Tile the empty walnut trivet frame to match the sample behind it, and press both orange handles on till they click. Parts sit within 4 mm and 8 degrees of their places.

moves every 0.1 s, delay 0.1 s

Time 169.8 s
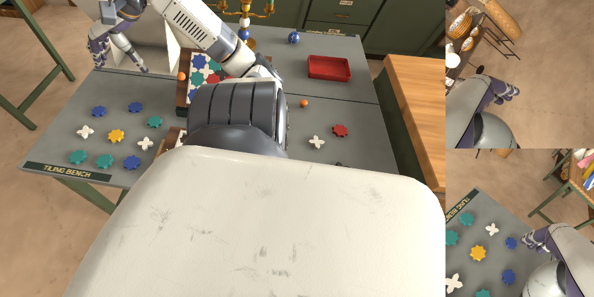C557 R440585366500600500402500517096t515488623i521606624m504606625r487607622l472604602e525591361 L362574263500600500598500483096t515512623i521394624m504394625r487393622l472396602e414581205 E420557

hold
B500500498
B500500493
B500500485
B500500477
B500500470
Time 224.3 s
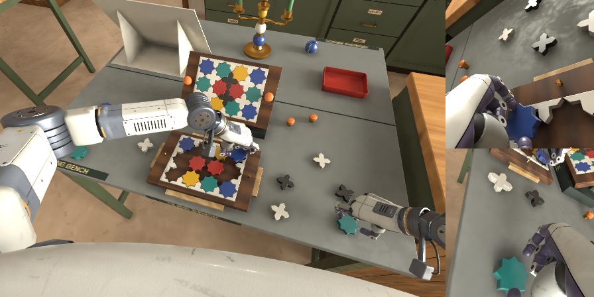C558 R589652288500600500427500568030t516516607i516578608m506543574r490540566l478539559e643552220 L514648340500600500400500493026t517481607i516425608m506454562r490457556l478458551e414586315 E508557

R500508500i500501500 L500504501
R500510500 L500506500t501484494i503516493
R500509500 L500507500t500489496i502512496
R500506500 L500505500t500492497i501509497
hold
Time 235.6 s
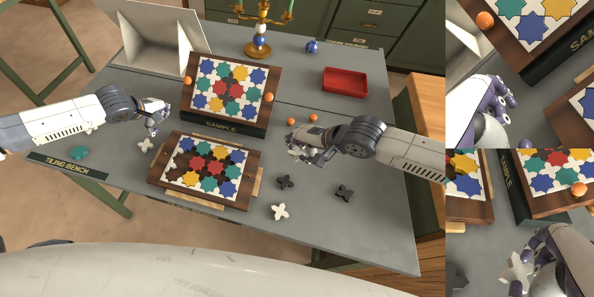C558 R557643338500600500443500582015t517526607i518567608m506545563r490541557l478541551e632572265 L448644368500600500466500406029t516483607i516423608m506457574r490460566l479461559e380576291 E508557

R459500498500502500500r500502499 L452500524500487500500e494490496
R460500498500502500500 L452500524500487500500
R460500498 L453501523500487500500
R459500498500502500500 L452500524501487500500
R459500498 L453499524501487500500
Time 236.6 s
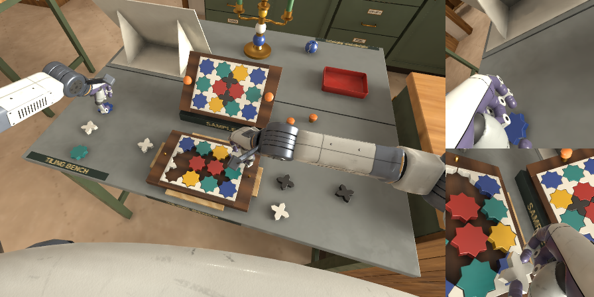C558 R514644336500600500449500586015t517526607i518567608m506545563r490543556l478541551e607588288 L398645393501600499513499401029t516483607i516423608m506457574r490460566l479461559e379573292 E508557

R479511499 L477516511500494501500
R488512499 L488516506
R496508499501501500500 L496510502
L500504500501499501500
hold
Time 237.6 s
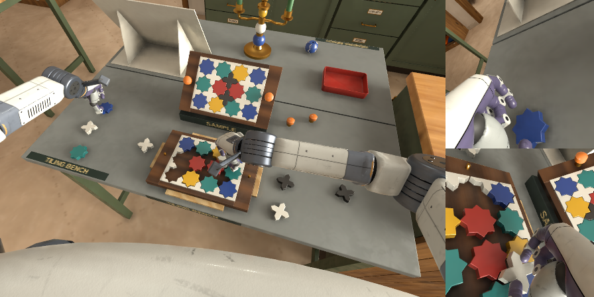C558 R506648335500600500450500587015t517526607i518567608m506545563r490543556l478541551e598593290 L390652397500600500521500402029t516483607i516423608m506457574r490460566l479461559e384577296 E508557

R500503501 L501508498
R500505501 L501510499
R500506500 L500509500
R500506500 L500508500
hold
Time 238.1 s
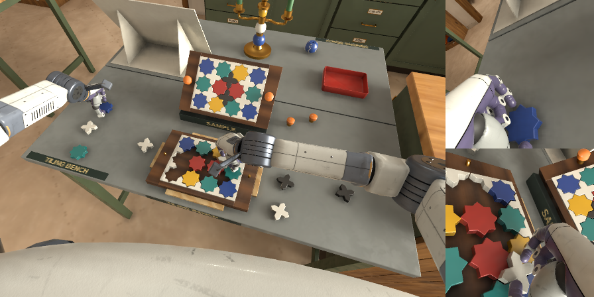C558 R506650336500600500450500587015t517526607i518567608m506545563r490543556l478541551e598594290 L390655397500600500521500402032t515485608i516421608m506457574r490460566l479461559e385577296 E508557

R500501500
hold
L500500500
Rt500506497i500494497 Lt501496499i501505500
Rt500502499i500498499 Lt501495499
Rt500499500i500501500
Rt500496501i501503500 Lt501495499i501505499
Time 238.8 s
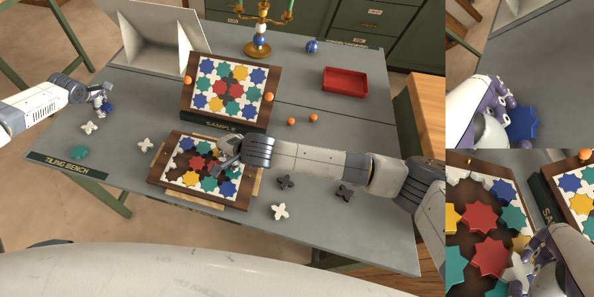C558 R506651336500600500450500587015t517526607i518567608m506545563r490543556l478541551e598595290 L390656397500600500521500402029t516484607i516423608m506457574r490460566l479461559e385578296 E508557

Ri500503500 Lt500497499
Rt500498500i500503500m500500502r500499501l500499501 Lt500490497i501510496m500500497r500500498l500499498
Rt500501499i499501500m500499506r500499502l501498503 Lt501484495i502516493r500500497l501500497
Rm500500506r500498506l501498505 Lt502482495i503517493m500500497
Rm500500506r500499504 L500499500i503518493m500500497r500500497l501499497
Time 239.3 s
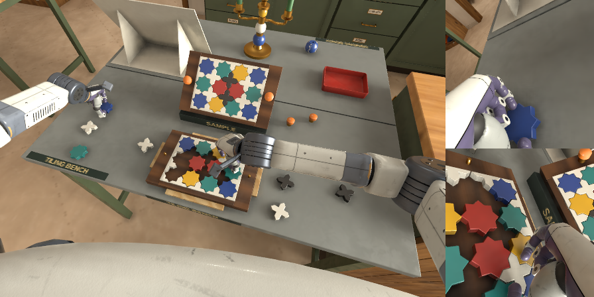C558 R506651336500600500450500587020t517522607i518570608m506545564r490542556l478541551e598594290 L390656397500600500521500402025t516481607i516425608m506457573r490460565l479461558e385578296 E508557

R501496500m500500505r500497504 L501494500t501482494m500500497r500500497l501500498
R502491499m500499505r500498503l500500502 L502486499500501500500m500500497l500500498
R508486498500499500500r500499503e510489501 L505475495500504500500m500500497r500500497l500500498
R516485495500498500500r500500502l500500502e517486498 L510470489500507500500
R525488493500497500500r500500502l500500502e525486491 L519474482500512500500t501484494i503516493m500500497r500499497l500499498
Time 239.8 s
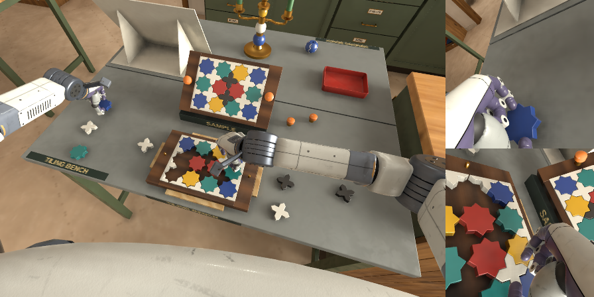C558 R508648335500600500450500586018t517524607i517570608m506543574r490539563l479539557e600592290 L391651396500600500518500402025t517481608i516426608m506457568r490460560l479461554e383575294 E508557

R531493491500496500500r500500502e529487485 L525484476500516500500t500485495i502515495m500500497l500499498
R533497491500496500500l500500502 L528493473500518500500t501484494i503516494
R534500490499496500500r500501501 L528499472500519499500t500482493i503518492m500499498r500499499l500499499
R534500491499496500500 L528501472499519499500t501482493l500499499
R534500491500496500500 L528500473499519500500m500498499r499499499
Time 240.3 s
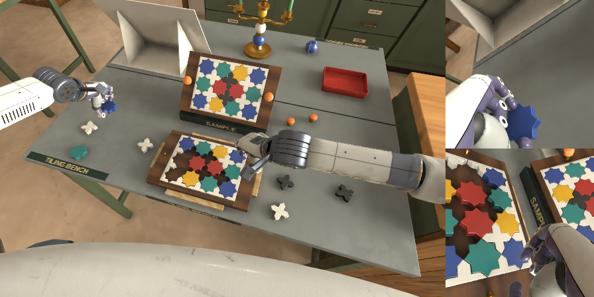C558 R523644331500600500444500583018t517524607i517570608m506543574r490539566l478539560e615586282 L403643384500600500491500400025t517481607i516425608m506456564r490459557l479459552e374569286 E508557

R534500490500496500500 L528500473500519500500r499499499
R535501490500496500500 L528501472500518499500
R534500491500496500500e523481477 L529500473500518499500
R533500491499496500500 L528500473499519500500
R533500491499497500500 L528500473499519500500t500484494i503516494r500499499
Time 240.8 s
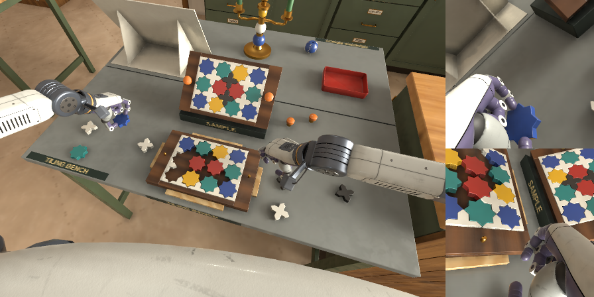C558 R539644326500600501438499579018t517524607i517570608m506543574r490540566l478539560e628578269 L417643371500600500461500408026t517481607i516425608m506455563r490458556l478458551e371566280 E508557

R534500490500497500500 L528501473500518499500t500486495i503515495
R535500490500496500500 L528500473500518499500t499488495i502513495
R534500490500496500500 L528500473500519500500t499490496i501511496
R535501491500496500500 L528500473499519500500t500489496
R534501491499496500500 L528500473499519500500t500488496i502513496
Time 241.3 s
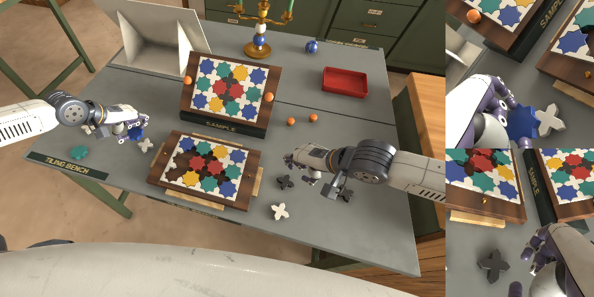C558 R559644321500600501433500574018t517524607i517570608m506543574r490540566l478539560e637569256 L433643355500600501430500429026t516481607i516425608m506455563r490457556l478458551e370565278 E508557

R534500491499496500500 L528500473500518500500t500490496i502512496
R534499491500496500500 L529500472500519500500t500488496i502513495
R534500490500496500500 L528500473499518499500t500487495i502515494e503502506
R534501490500496500500 L529500473499519499500t501485495i503516494
R534503491500496500500 L528500474500519500500t501483494i503518493
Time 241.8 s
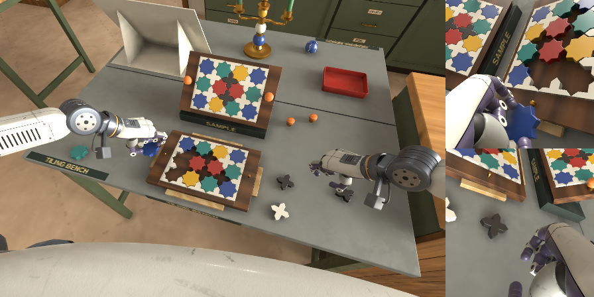C558 R577644316500600500428500569018t517524607i517570608m506543574r490540566l478539560e642561243 L448643341500600500410500456026t516481607i516425608m506455563r490457556l478458551e371566279 E508557

R532505491499496500500 L527501474500518500500
R528510492500496499500 L526503475500517500500
R522515494500497499500 L523507478499515500500i503518492
R513515496 L516511484499511500500t500487495i503514494
R507513498 L510513490500507500500t500492497i502510497m500500499
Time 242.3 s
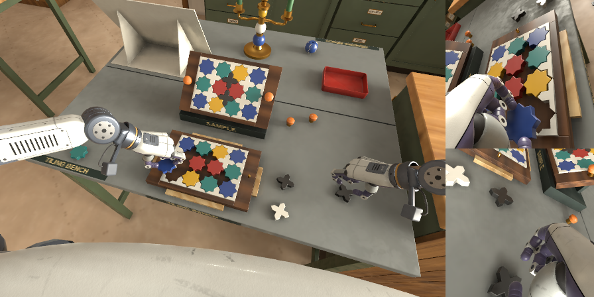C558 R592648311500600500423500564018t517524607i517570608m506543574r490540566l478539560e643558235 L462645328500600500401500487026t516481607i516425608m506455563r490457556l478458551e374570283 E508557

R502508499 L504509496i502509497
Li501509497
R500500500 Lt500490497i501511496
Lt500489496i502513495m500500501
Rt499498500i499502499 Lt500486495i502515494
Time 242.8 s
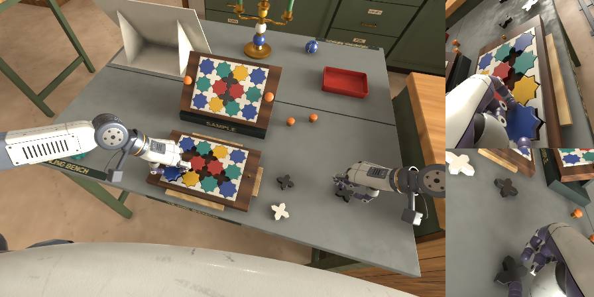C558 R594652311500600500423500564018t517524607i517570608m506543574r490540566l478539560e643559235 L464648325500600500400500493026t516481607i517425608m506455562r490457556l478458551e375573285 E508557

R500502501 L500500500500498500500t501484495i503517494
R500505501 L500500500500497500500t501482494i503519493
R500508501t500499500 L500502499
R500510500e499502507 L500505500i503518492
R500509500 L500507500
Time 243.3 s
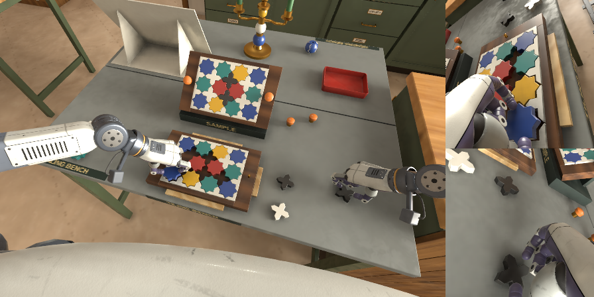C558 R594653311501600500423500564021t516522607i517572607m506543574r490540566l478539560e643560236 L464648325500600500400500490026t516481607i516425608m506455563r490457556l478458551e375573284 E508557

R501507501 L500506500
hold
L500501500
hold
hold
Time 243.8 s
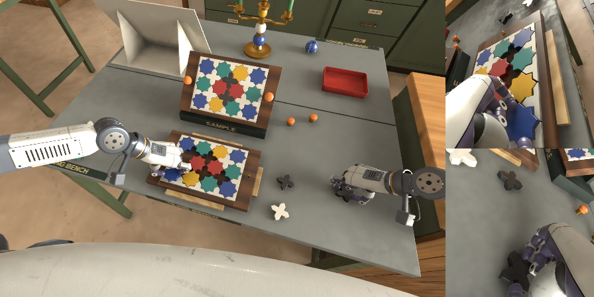C558 R594657311500600500423500564021t517522607i517572607m506543574r490540566l478539560e643561238 L464651325500600500400500490026t516481607i516425608m506455563r490457556l478458551e375574284 E508557

Rt501505500i501495500 Lt500486496i502514495
Lt500495499i501505499
Lt500501500i500499500
Ri500495501 Lt499503500i500497500
Rt499500499i500497499 Lt498504500i499496500
Rt500506497i501491496m500500497r500501498l501500498 Lt500503500i500497500m500501503r500501502l500501501
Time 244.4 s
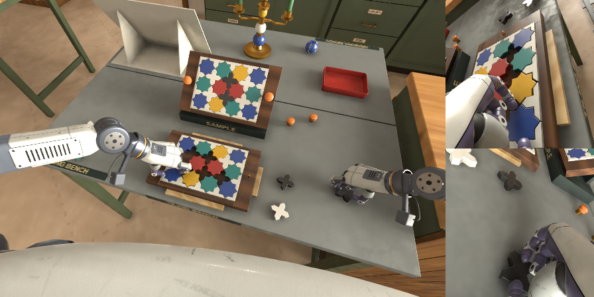C558 R594656311500600500423500564015t517526607i517567608m506543574r490540566l478539560e643561238 L464651325500600500400500490028t515482607i516424608m506455563r490457556l478458551e375574284 E508557

Rt501514494i503487492r500500497 Li500499499m500501506r500503503l501503503
Rt502516494i503486493m500500497l501501497 Lr500502506l501502505
R499499500t502518493i503483492m500500497r500500497l501500497 L500499500i500501499m500500506r500501504
R499494500m500500497r500500497 L498494500499499501500m500500505r500500503
R498487500m500500497r500500497l500500498 L496487501498498503500t500499499m500501505r500500502l500499503
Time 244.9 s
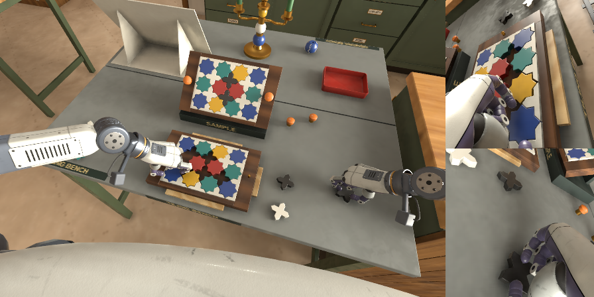C558 R594656311501600500423500564014t517525607i518566608m506543571r490540563l479540557e643561238 L464651325500600500400500490031t516484607i516422608m506456569r490460561l479461555e375574284 E508557

R494477501500501500500t501518492m500500497r500500497l500500498 L491483504497496506500r500500502
R487471502 L487482505496494510500r500500502
R474474504500502500500m500500497r500501497l500501498 L482485506494492513500r500500502l500500501
R461482506500504500500 L479489508494490514500r500500502
R453491506500505500500 L476493510494489515500r500500502l500501501
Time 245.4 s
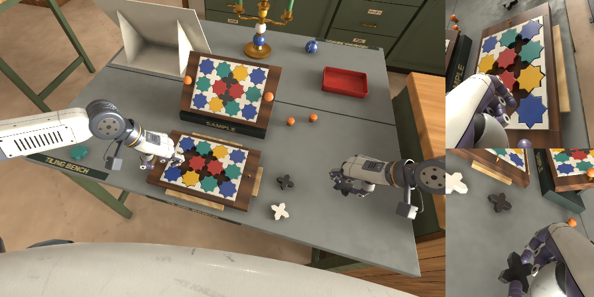C558 R586645312501600500425500566014t517525607i517566608m506543566r491541558l479540553e643558236 L457642327484598492403483480029t516483607i516423607m506457574r490460564l478460558e375570285 E508557

R451497507500505501500m500501498r499501499l500501498 L472494510495489515500
R451500507500504501500e491514534 L469496510497488514500
R450500507500505500500 L465496511499486513500l501500501
R451499506500505500500m500501499r500501499l500501499 L460498512502485510500
R451500506500505501500 L456499513505484507500
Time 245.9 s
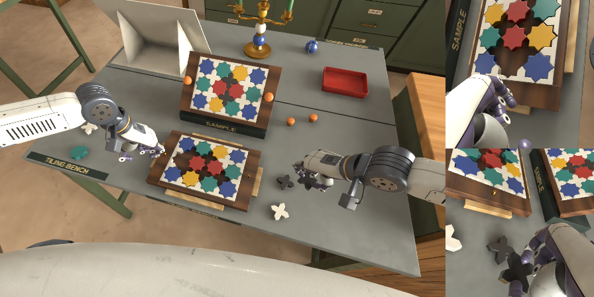C558 R560643316500600500431500572015t517525607i517566608m506544563r490542557l478541551e639564251 L440640332464591480418459461029t516483607i516423607m506457574r490460566l479461559e374567286 E508557

R451500507500505500500 L455500512507484503500
R450500507500505500500 L456502511509484499500
R451499506500505500500 L458503510510485495500
R450499506501505500500e468525536 L459503510510486493500
R450500507501504500500e464523536 L461504510510486492500
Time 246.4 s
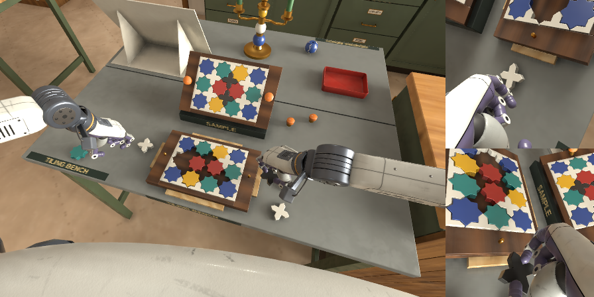C558 R534643319500600499437500578015t517525607i517566608m506545563r490542556l478542551e628579269 L417641338470594483433467434029t516483607i516423607m506457574r490460566l479461560e367559273 E508557

R450500507500504500500e461522534 L463505509509486492500
R451500507500505500500e458521530 L464504509509486491500
R451500506500505500500e456520528 L463504508509486491500
R451500506500505500500e453518525 L461505508508486491500
R451500506501504500500e453516522 L461506509507485491500
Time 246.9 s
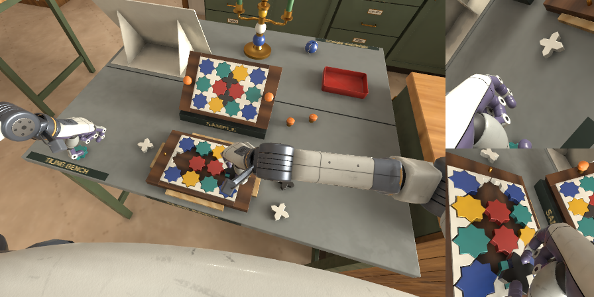C558 R508643323500600499444501583015t517525608i517566608m506545563r490542556l478542551e607590287 L398643343488599494449489415029t516483607i516423607m506457574r490460566l479461560e364550262 E508557

R455503506501504500500e455513517 L462509510506485492500
R461508505500504500500e460512512 L466515509504487494500
R474512504 L477518506502491497500
R486513502 L488517503501495499500
R495508501 L496510501
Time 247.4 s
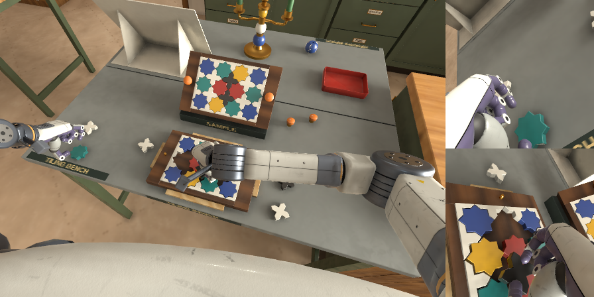C558 R489646325500600499449501586015t517525608i517566608m506545563r490542556l478542551e586597295 L383649347500600499468500405029t516483607i516423607m506457574r490460566l479461560e364550262 E508557

L499503500
hold
hold
L501502499t500502501i500499501
R500501501 L501503498
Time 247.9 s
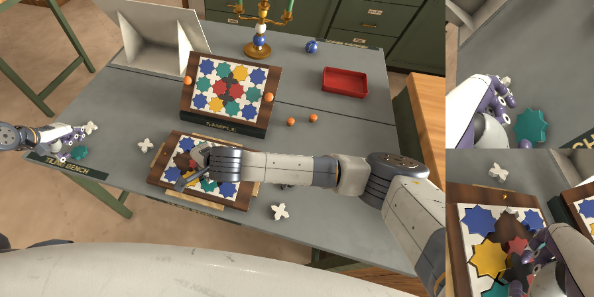C558 R488648326500600500449500586015t517525608i517566608m506545563r490542556l478542551e584598294 L382652348500600500469500405029t516483607i516423607m506457574r490460566l479461560e364552263 E508557

R500503501 L501503498
R500505500 L501503499
R500506500 L501506500
R500506500 L500509500
R500504500 L500509500
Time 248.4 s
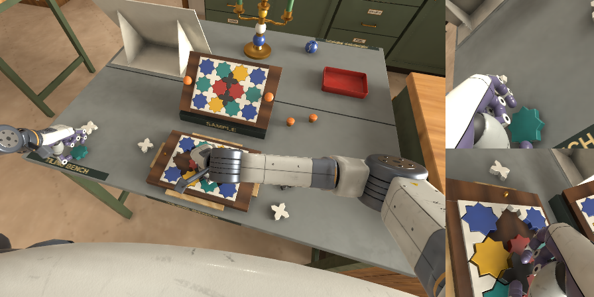C558 R488650326500600500449500586015t517525608i517566608m506545563r490542556l478542551e584599294 L382654347500600500469500405031t516485607i516422608m506457574r490460566l479461560e364552263 E508557

L499507500
L500504499
hold
L500500500
hold
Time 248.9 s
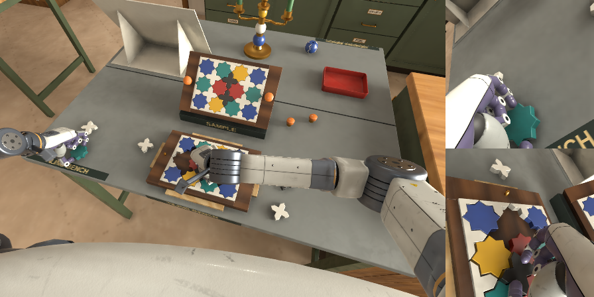C558 R488651326500600500449500586015t517525608i517566608m506545563r490542556l478542551e584599294 L382657347500600500469500405031t516485608i516422608m506457574r490460566l479461560e364554264 E508557

hold
Rt501514494i503487494r500501500 Lt500496499i500504499
Rt500505498i501495498r500501500 Lt500495499
Rt500499500i500501500r500499500
Rt500496501i499503500r500499500 Lt501495500i501505500
Lt500498499i500503499
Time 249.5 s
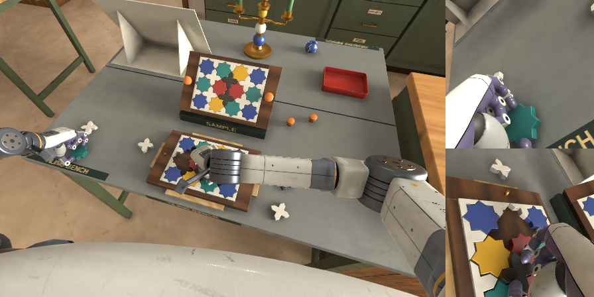C558 R488651326500600500449500586015t517525608i518566608m506545563r490543556l478542551e584599294 L382657347500600500469500405026t516481607i516425608m506457574r490460566l479461560e364554264 E508557

Rt500498500i500504500m500500501 Lt501491498i502510497m500500498r500500498l500500498
Rt500501499i500502500m500499505r500498503l500499501 Lt501484495i502515494m500500497r500500497
Rm500499506r500499506l501498505 Lt501482495i503517493m500500497l501500497
Rt500501499m500500506r500499505l500498504 L500499500t501481494m500500497r500500497l501500497
R501495499t500501499m500500506r500500503l501498506 L501494500i503518493m500500497r500500497
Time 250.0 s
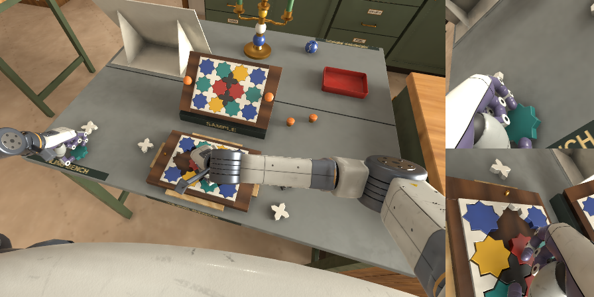C558 R488651326500600500449500586019t517523607i517570608m506544567r490540559l478541552e584599294 L382656347500600500469500405025t516481607i516425608m506457571r490460563l479461558e364554264 E508557

R504490498m500499505r500500502 L503486500m500500497l500500498
R511485495500502500500m500499504r500500502l501499504 L509475499500501500500m500500497r500500497l500500498
R518484491500503500500r500500502 L517468498500503500500t501484494i503516494m500500497l500500498
R526488486500504500500r500500502 L533474497500505500500t500489496i502512496m500500497r500499497l500499498
R532495483500505500500r500500502e529497488 L547485496500506500500t500492497i501509497m500500497r500499497l500499498
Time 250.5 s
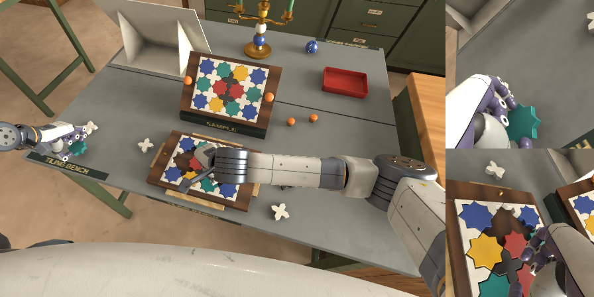C558 R491647324500600500451500587018t517524607i517570608m506543574r490540563l479539558e588598293 L385649347500600500468500405025t517481608i516425608m506457567r490460560l479461554e364549261 E508557

R536499482500505500500r500500502e532497484 L555495495500507500500l500499498
R536500483500505500500e532497481 L556499495500507500500t500491497m500499498r500499498
R535500482499505500500e531497479 L555500495500507499500t500489497i502511496l500499499
R535500481499505500500e531496477 L555500495500508499500t500487496i502513495m500499499r499498499
R536501481500505500500e531495475 L557500494500508500500t501486496i503514495
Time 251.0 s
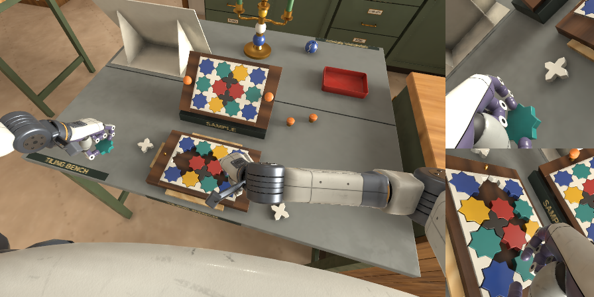C558 R510644315499600500459500591018t517524606i517570608m506543574r490540566l479539559e604596284 L413643344500600500456500410026t516481607i516425608m506456563r490459556l478459551e364552263 E508557

R535501482500505500500e530493474 L556500494500507500500t501484495i503516494
R536501481500505500500e529491472 L556500495500507500500t501482494i503518493e509519524
R536500481500505499500 L556500495500508500500
R536501482500506499500 L556499495500508500500
R535503482499506500500 L555501494499507500500
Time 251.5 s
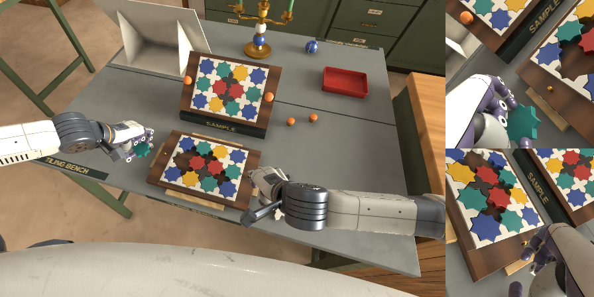C558 R529644305499600500468499595018t517524606i517570608m506543574r490540566l479539559e620592269 L442643341500600501444500417026t517481607i516426608m506455563r490457556l478458551e368562275 E508557

R530509484499504500500 L551503495500507499500
R524515488500503500500 L544506496500506500500
R515517493500502500500 L530511497500504500500
R507515496 L518513498
R502509498 L507510499500501500500
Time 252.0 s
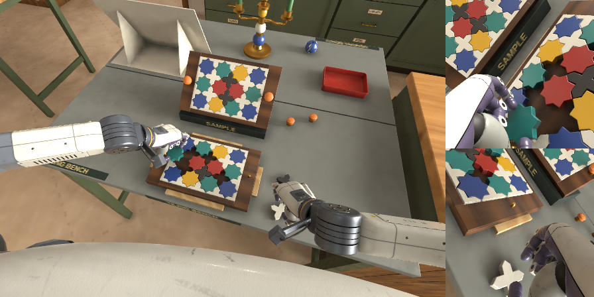C558 R542649298499600500475500597018t517524606i517570608m506543574r490540566l479539559e630588254 L465645339500600500436500424026t517481607i516426608m506455563r490457556l478458551e377575288 E508557

hold
R500500500
hold
Rt499498500i499502499
R500502501
R500505501e500499502 L500501500500499500500
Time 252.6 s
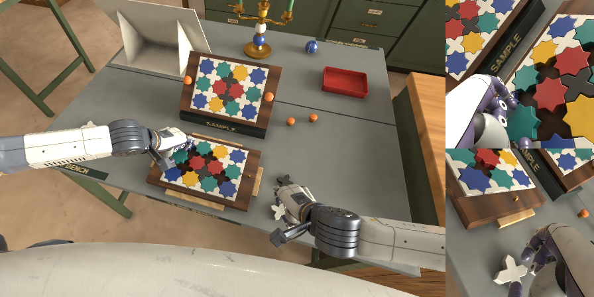C558 R544652297499600500475500597018t517524606i517570608m506543574r490540566l479539559e630588253 L468648339500600500434500425026t517481607i516426608m506455563r490457556l478458551e379577289 E508557

R501508500t500499500 L500503500
R500509500 L500505500
R500510500 L500506500
R500508500 L500506500
L500504500
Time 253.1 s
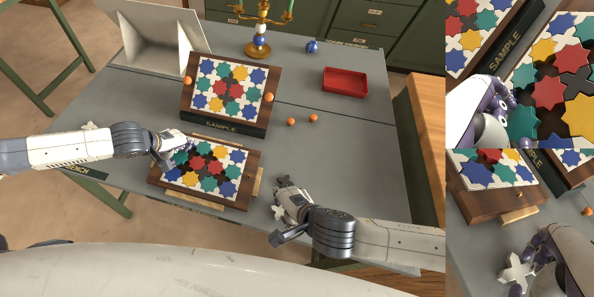C558 R544656297499600500475500597021t517522606i517572607m506543574r490540566l479539559e630589254 L468650339500600500435500424026t517481607i516426608m506455563r490457556l478458551e379578288 E508557

hold
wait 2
Rt501505500i501495500 Lt500490497i501509497
Lt499500500i500501500
Lt499502500i500498500
Ri500495501 Lt499503501i500497500
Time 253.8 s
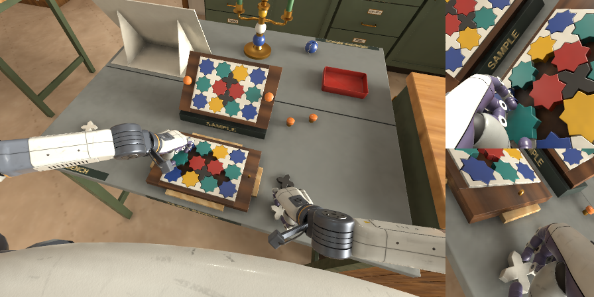C558 R544657297499600500475500597016t517525607i517569607m506543574r490540566l479539559e630590253 L468651339500600500435500424026t516481607i516426608m506455563r490457556l478458551e380578288 E508557

Rt500500499i500498499
Rt500506497i501492496m500500498r500500498l500501498 Lt501501500m500501505r500501502l500501503
Rt501513494i503487492m500500497r500500497l500500497 Lt501500499m500501506r500502506
Rt501516494i503486493m500500497l501500497 Lm500500506
R500497500t501518493i503483492m500500497r500500497l501501497 L500498500t500500499m500500506l501502503
